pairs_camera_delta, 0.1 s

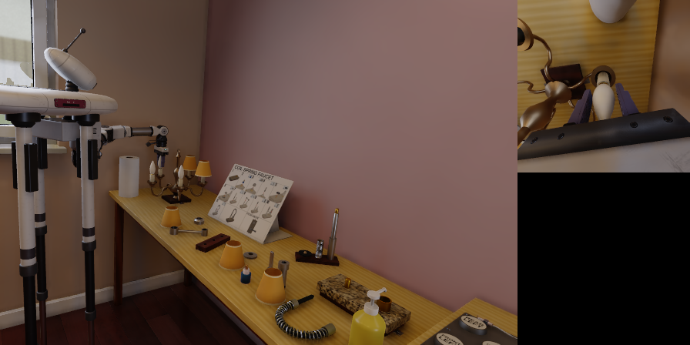R -647 -53 2242, -10 97 20, -68 -21 70, 43. Base. Camera 637, 9 -98 -19

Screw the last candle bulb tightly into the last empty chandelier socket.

rotation rx=+2.5 ry=-27.8 rz=-5.8
